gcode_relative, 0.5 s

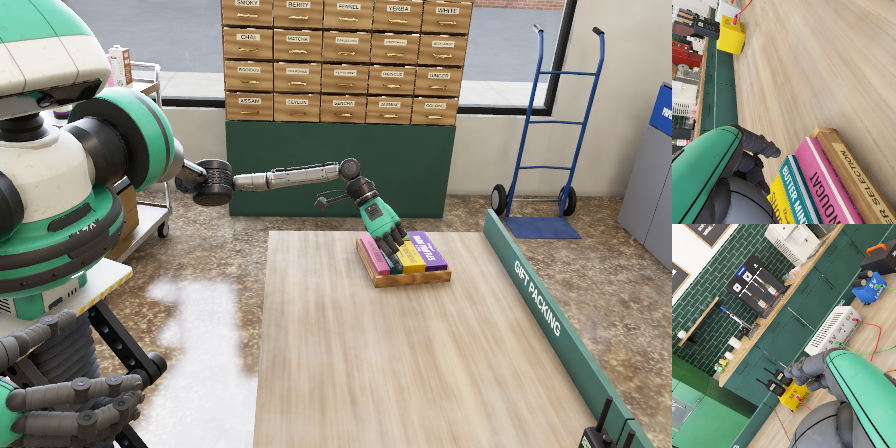R 418 -301 409, 35 93 -10, 93 -36 -10, 96, tips 15 -12 123, 21 106 124, 4 106 125, -13 107 122, -28 104 102. L 472 562 62, 42 28 -86, -57 82 -1, 69, tips 15 11 124, 15 -104 124, 6 -44 74, -10 -40 66, -21 -39 60. Base. Camera 759 -604 769, -31 83 -47, 93 37 5

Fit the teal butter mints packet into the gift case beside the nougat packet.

T2 G91 G1 X-18.4 Y39.3 Z78.3 A0.0 B0.0 C0.0 S70.7
